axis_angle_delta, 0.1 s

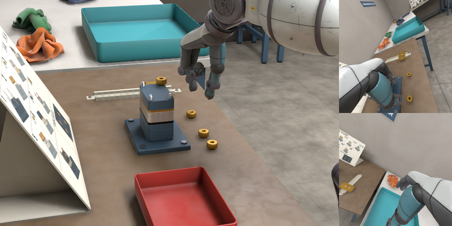R 545 -429 444, 0 0 -100, 100 0 0, 119, tips 21 -14 152, 30 130 154, 6 130 155. L 606 172 125, 1 1 -100, -53 85 0, 19, tips 21 -31 153, 23 -85 155, 9 -54 93. Camera 837 1342 585, -12 -91 -40, -99 13 1

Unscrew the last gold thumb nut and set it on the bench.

right position: 0.0 0.0 0.0; rotation: 0.92 -0.36 0.14 0.1
left position: 0.4 -0.2 2.4; rotation: -0.02 0.02 -1.00 9.7; thumb: 0.0 0.1 0.0; index: 0.0 0.0 0.0; middle: -0.1 0.0 0.0
